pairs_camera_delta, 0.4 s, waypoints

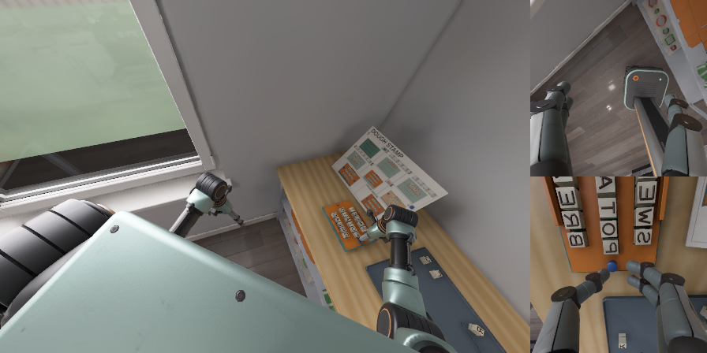R 438 270 764, 0 58 81, 96 -24 17, 23, tips 0 -21 146, 12 19 147, -12 19 147. L -162 168 728, 0 58 81, 92 32 -23, 126, tips 0 75 145, 12 -74 147, -12 -74 147. Base. Camera 844, 0 -58 -81

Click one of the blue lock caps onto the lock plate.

R: position x=-12 y=+8 z=+6 rotation rx=-0.1 ry=+0.0 rz=+0.0 grip=-1 thumb thumb_x=+0 thumb_y=+1 thumb_z=-1 index index_x=+0 index_y=-1 index_z=+0 middle middle_x=+0 middle_y=+0 middle_z=+0 | L: position x=+0 y=+0 z=+0 rotation rx=-0.1 ry=+0.0 rz=+0.0 | base forward=+0 left=+0 turn_left=+0.0
